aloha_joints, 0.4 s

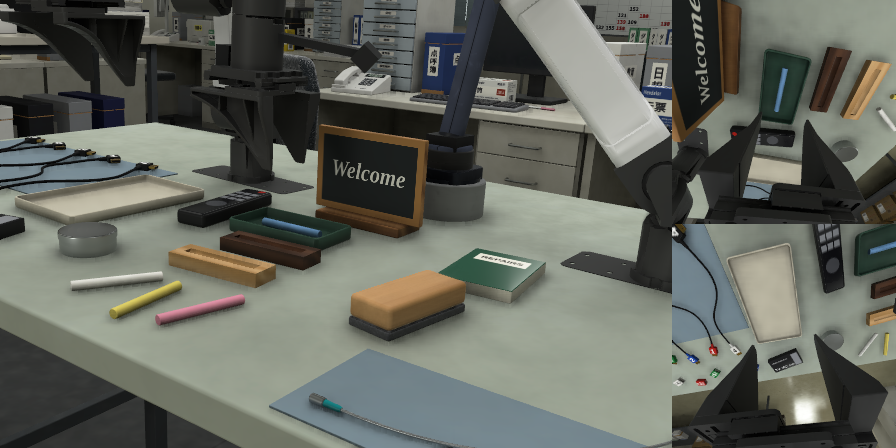R joints 4 6 88 86 89 2, 311 -279 945, 0 1 -100, -4 100 1, 75. L joints 67 40 56 82 90 -18, 234 -67 871, 1 -2 -100, 99 10 1, 55. Camera 826 498 1026, -74 -61 -27, -64 76 4
[1.162, 0.705, 0.985, 1.425, 1.573, -0.309, 0.73, 0.068, 0.105, 1.541, 1.498, 1.558, 0.029, 1.00]

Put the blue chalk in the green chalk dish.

[1.155, 0.687, 0.975, 1.436, 1.573, -0.315, 0.73, 0.068, 0.105, 1.541, 1.498, 1.558, 0.029, 1.00]
